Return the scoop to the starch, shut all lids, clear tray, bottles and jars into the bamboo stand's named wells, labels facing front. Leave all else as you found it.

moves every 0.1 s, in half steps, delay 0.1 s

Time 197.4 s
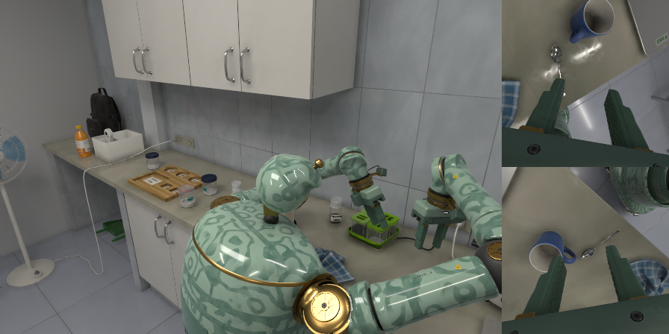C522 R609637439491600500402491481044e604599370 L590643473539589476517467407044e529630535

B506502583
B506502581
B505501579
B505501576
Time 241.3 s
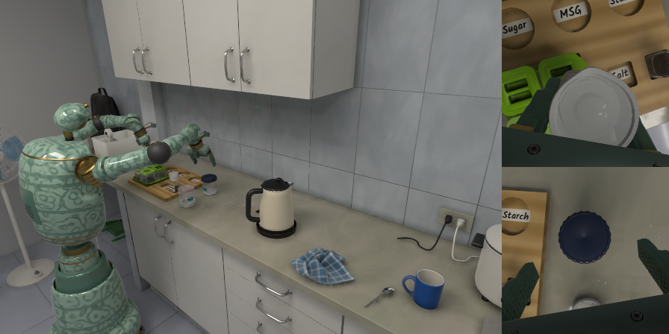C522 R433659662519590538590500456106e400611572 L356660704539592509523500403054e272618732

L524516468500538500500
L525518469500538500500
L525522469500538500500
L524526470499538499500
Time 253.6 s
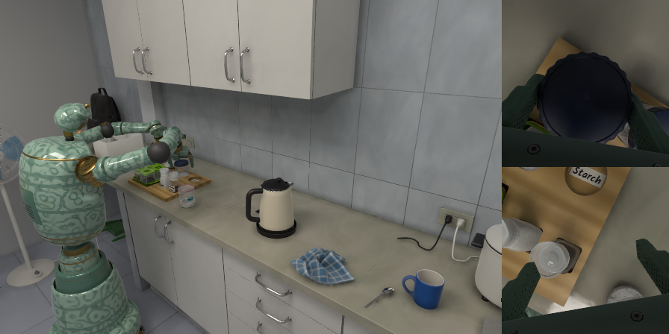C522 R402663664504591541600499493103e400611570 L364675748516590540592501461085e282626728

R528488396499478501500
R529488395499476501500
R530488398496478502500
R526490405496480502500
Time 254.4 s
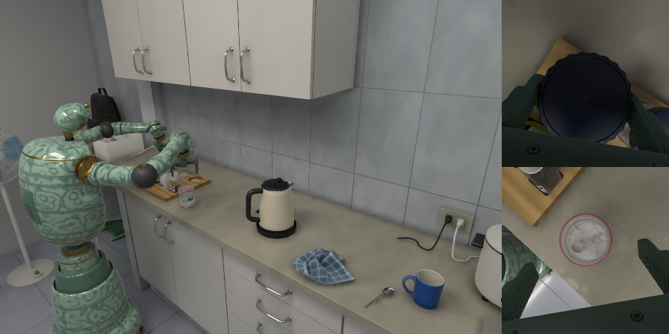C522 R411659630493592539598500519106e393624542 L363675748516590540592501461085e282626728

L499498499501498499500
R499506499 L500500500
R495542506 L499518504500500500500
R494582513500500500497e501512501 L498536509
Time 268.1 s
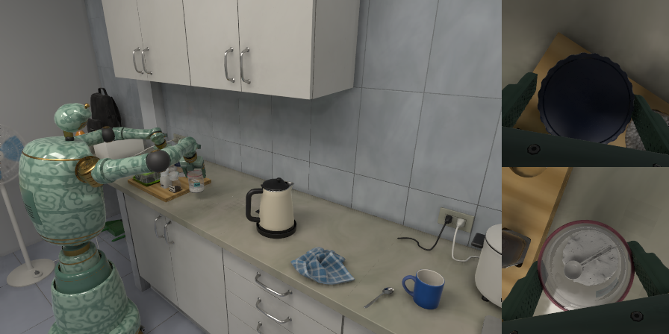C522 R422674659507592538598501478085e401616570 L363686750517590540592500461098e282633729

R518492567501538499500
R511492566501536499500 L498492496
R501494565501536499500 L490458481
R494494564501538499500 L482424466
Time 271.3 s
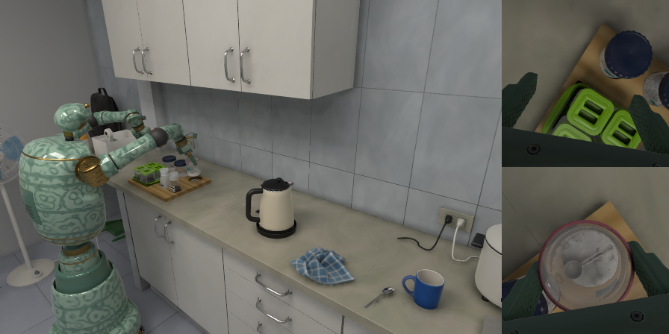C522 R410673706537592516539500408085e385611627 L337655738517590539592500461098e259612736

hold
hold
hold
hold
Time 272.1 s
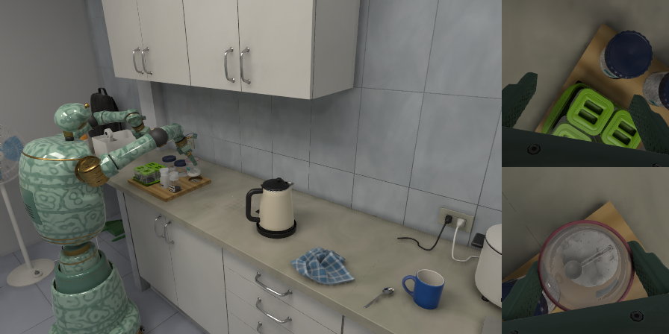C522 R410673706537592516539500408085e385611627 L337655738517590539592500461098e259612736

hold
hold
hold
hold
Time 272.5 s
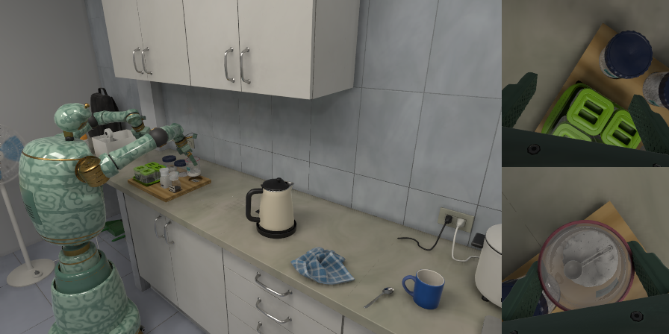C522 R410673706537592516539500408085e385611627 L337655738517590539592500461098e259612736

hold
hold
hold
hold
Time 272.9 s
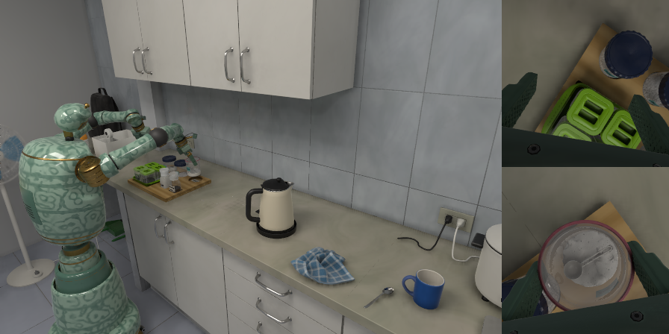C522 R410673706537592516539500408085e385611627 L337655738517590539592500461098e259612736

hold
hold
hold
hold
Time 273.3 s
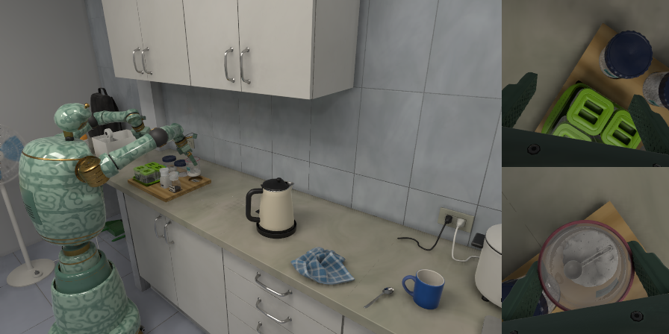C522 R410673706537592516539500408085e385611627 L337655738517590539592500461098e259612736

hold
hold
hold
hold
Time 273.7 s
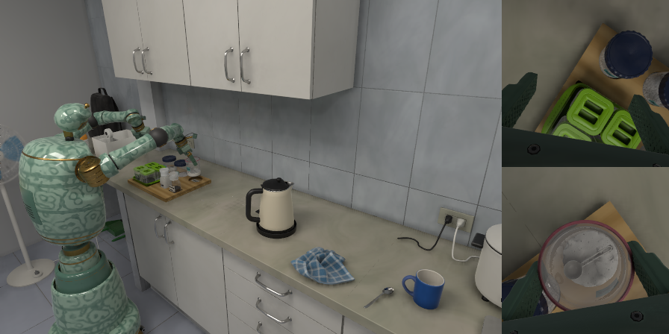C522 R410673706537592516539500408085e385611627 L337655738517590539592500461098e259612736

hold
hold
hold
hold
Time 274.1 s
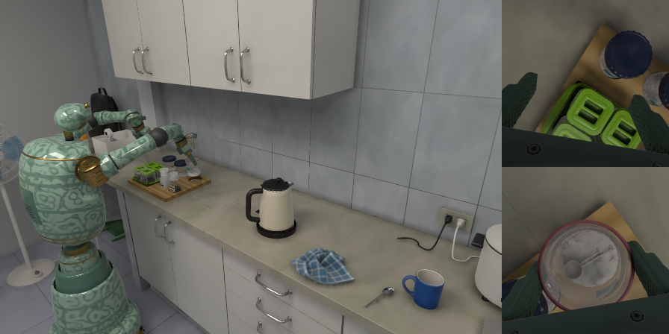C522 R410673706537592516539500408085e385611627 L337655738517590539592500461098e259612736

hold
hold
hold
hold
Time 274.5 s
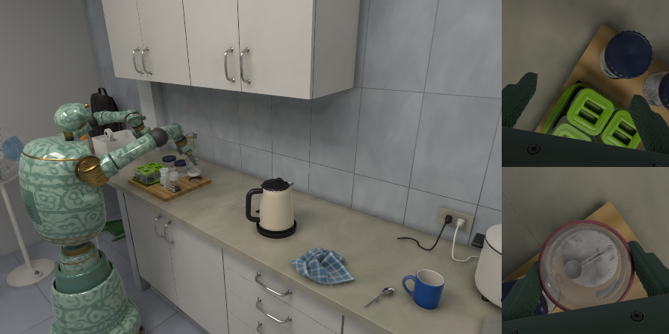C522 R410673706537592516539500408085e385611627 L337655738517590539592500461098e259612736

hold
hold
hold
hold
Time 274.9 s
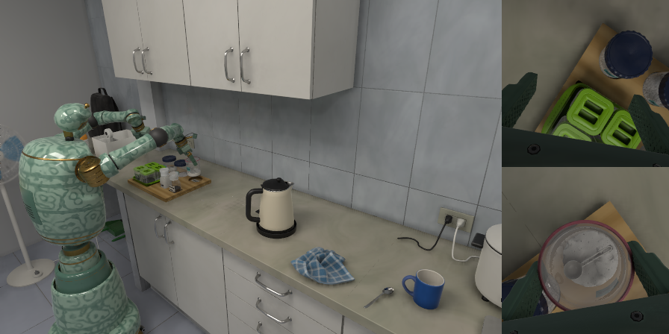C522 R410673706537592516539500408085e385611627 L337655738517590539592500461098e259612736

hold
R503518497500502500500
R507536495
R507536495
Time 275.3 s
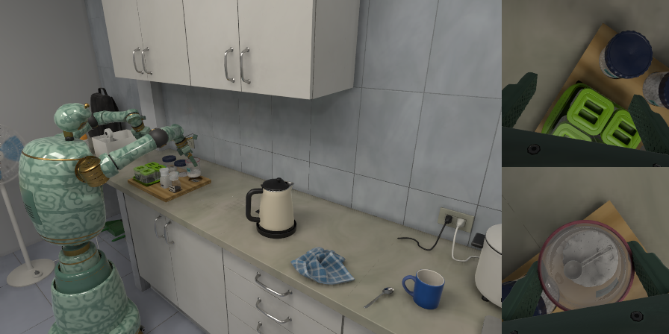C522 R410676706537592515538500408085e386611627 L337655738517590539592500461098e259612736

R501524496
R499516499
R499514499
R499508499
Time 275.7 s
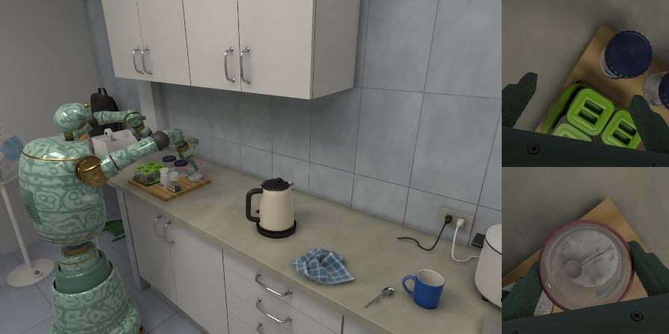C522 R411682706537592515538500408085e387615627 L337655738517590539592500461098e259612736

R499502499
hold
hold
hold
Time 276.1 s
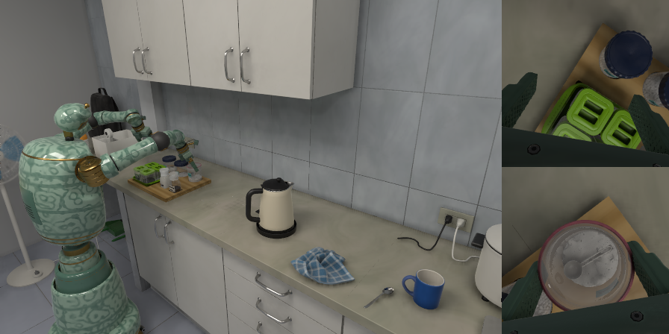C522 R411682706537592515538500408085e387615627 L337655738517590539592500461098e259612736

hold
R497496500
hold
hold
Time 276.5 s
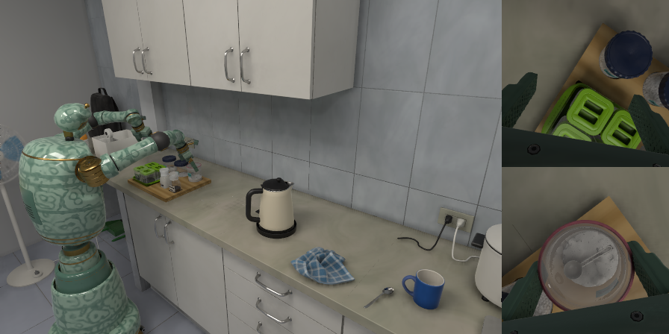C522 R411682706537592515538500408085e387615627 L337655738517590539592500461098e259612736

hold
hold
hold
hold
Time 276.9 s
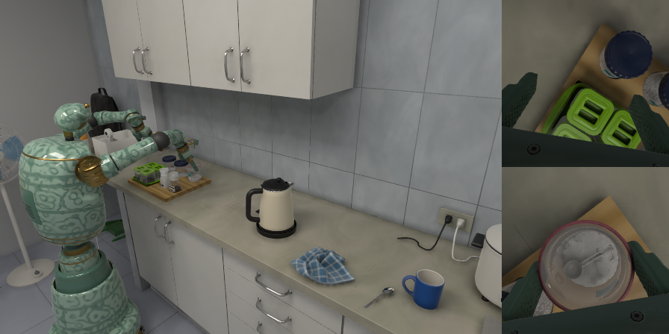C522 R411682706537592515538500408085e387615627 L337655738517590539592500461098e259612736

R499506499
R499514499500500500513
R499512499
hold
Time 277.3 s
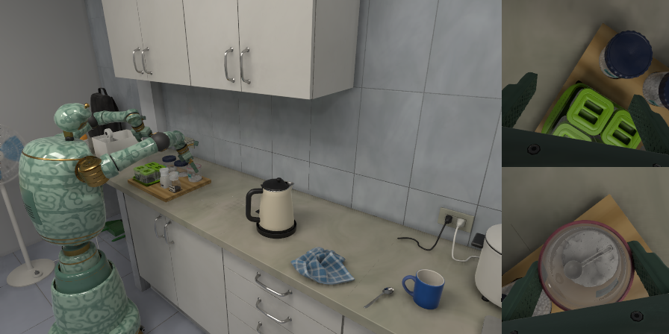C522 R411684706537592515538500408098e387617627 L337655738517590539592500461098e259612736

hold
R497492497
R484458494
R469422486
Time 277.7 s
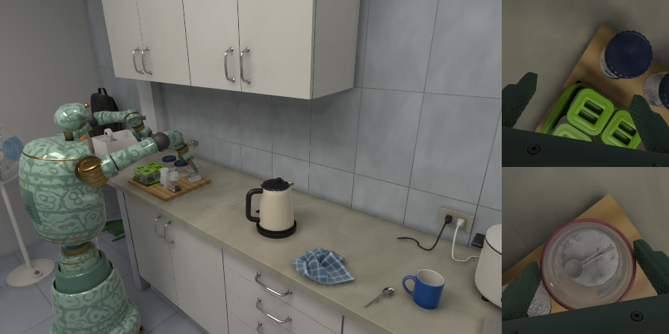C522 R410681705537592515538500408098e387614627 L338655738517590539592500461098e259612736

R467404474
R475406459
R494418441
R508428424
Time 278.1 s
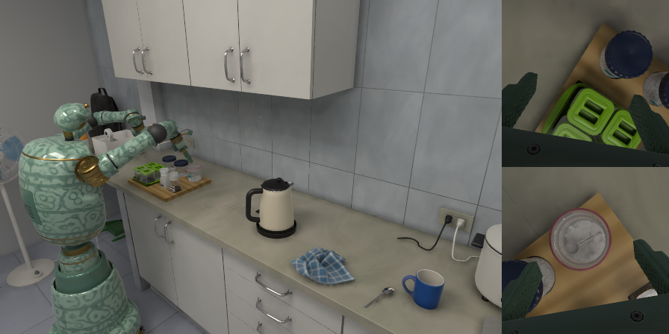C522 R405662697537592516538500408098e387601617 L337655738517590539592500461098e259612736

R516432416
R515440420
R511462448
R505486480
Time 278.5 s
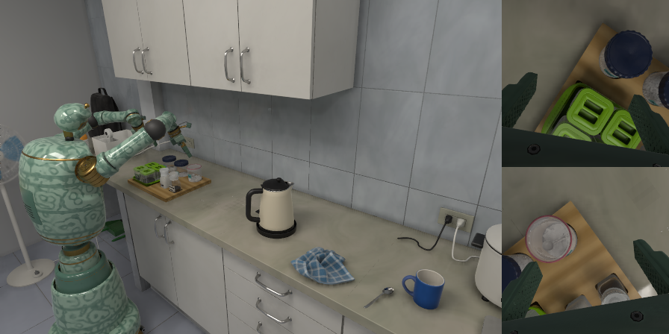C522 R408650682537592516539501408098e390594602 L337655738517590540592500461098e259612736

hold
hold
hold
hold
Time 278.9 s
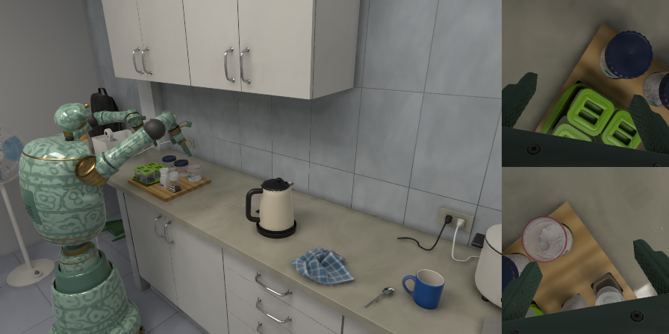C522 R408650682537592515538500408098e390594602 L337655738517590539592500461098e259612736

hold
R500500497
R500500497
hold
hold
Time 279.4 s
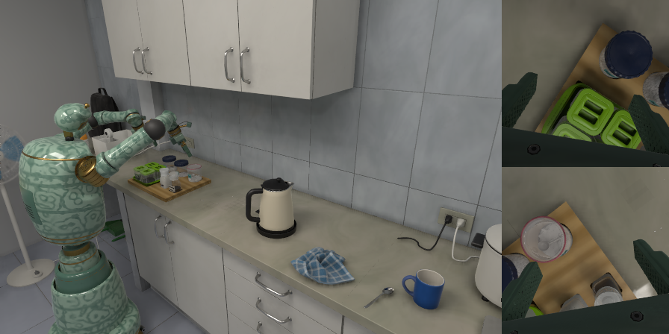C522 R408650682537592515538500408098e390594602 L337655738517590539592500461098e259612736

hold
hold
hold
hold
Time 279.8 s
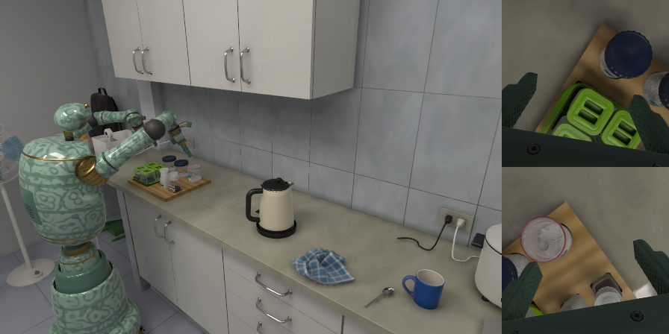C522 R408650682537592515538500408098e390594602 L337655738517590539592500461098e259612736

hold
hold
hold
hold
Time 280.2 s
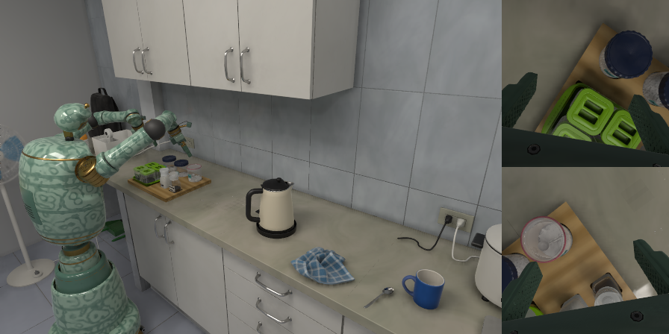C522 R408650682537592515538500408098e390594602 L337655738517590539592500461098e259612736

done
